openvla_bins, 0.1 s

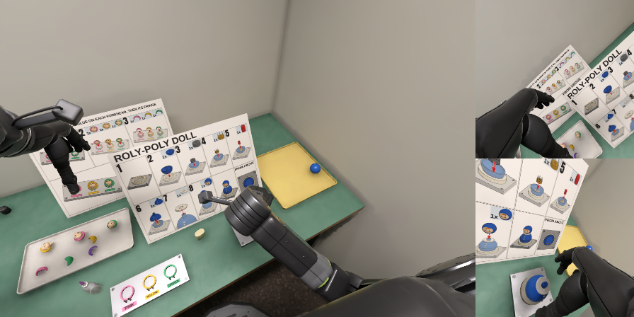R 37 158 629, 0 68 74, 30 -70 64, 79, tips 17 -5 124, 20 102 125, 5 78 123, -10 40 66, -21 39 60. L -327 14 437, 0 68 74, 32 70 -64, 96, tips 15 12 123, 21 -106 124, 4 -106 125, -13 -107 122, -28 -104 102. Base. Camera 674, 0 -68 -74

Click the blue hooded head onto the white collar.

128 128 128 128 128 128 255 127 128 128 128 129 128 128 132 128 128 128 128 128 128 128 128 128 128 128 128 128 255 128 128 128 128 128 128 128 128 128 128 128 128 128 128 128 128 128 128
